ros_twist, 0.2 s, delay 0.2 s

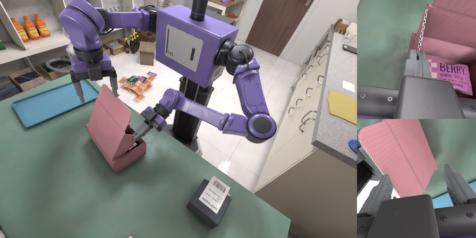R 552 -5 1119, 8 5 -100, 92 -39 5, 88. L 506 105 949, 88 -10 -45, -10 -99 3, 2. Base. Camera 745 414 1502, -58 -34 -74, -62 77 14

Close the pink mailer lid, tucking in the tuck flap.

right_twist: {linear: {x: -0.054, y: 0.044, z: -0.099}, angular: {x: -0.04, y: 0.09, z: 0.20}}
right_gripper: {position: 0.088}
left_twist: {linear: {x: 0.000, y: 0.000, z: 0.000}, angular: {x: 0.00, y: 0.00, z: 0.00}}
left_gripper: {position: 0.000}
cmd_vel: {linear: {x: 0.000, y: 0.000}, angular: {z: 0.00}}
